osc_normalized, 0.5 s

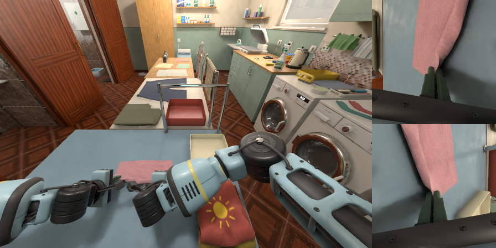R 446 92 833, 67 0 -74, 74 0 67, 2. L 451 293 833, 67 -2 -74, -74 1 -67, 2. Base. Head 0 39. Camera 188 0 1349, 78 0 -63, 0 -100 0

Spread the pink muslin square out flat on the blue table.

[-0.031, 0.003, -0.029, 0.000, -0.020, 0.000, 0.91, -0.037, 0.000, -0.033, 0.000, -0.009, 0.000, 1.00, 0.000, 0.000, 0.000, 0.000, 0.000]
